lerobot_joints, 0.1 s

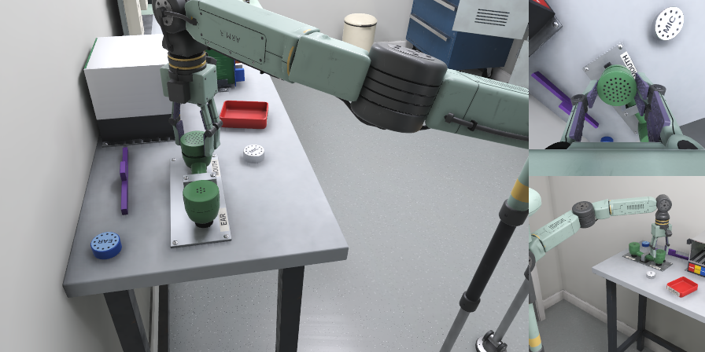R joints 14 106 96 53 74 95 72, 731 -430 77, 0 0 -100, -67 74 0, 57. Torso joints 618. Base. Camera 925 256 514, -36 -72 -60, -90 44 0
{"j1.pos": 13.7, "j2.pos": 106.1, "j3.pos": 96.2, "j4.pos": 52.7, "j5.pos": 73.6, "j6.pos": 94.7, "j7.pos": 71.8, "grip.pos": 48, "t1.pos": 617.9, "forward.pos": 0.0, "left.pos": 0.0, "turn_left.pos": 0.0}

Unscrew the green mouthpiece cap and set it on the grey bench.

{"j1.pos": 13.9, "j2.pos": 106.9, "j3.pos": 97.6, "j4.pos": 52.5, "j5.pos": 72.1, "j6.pos": 94.3, "j7.pos": 44.6, "grip.pos": 40, "t1.pos": 618.1, "forward.pos": 0.0, "left.pos": 0.0, "turn_left.pos": 0.0}
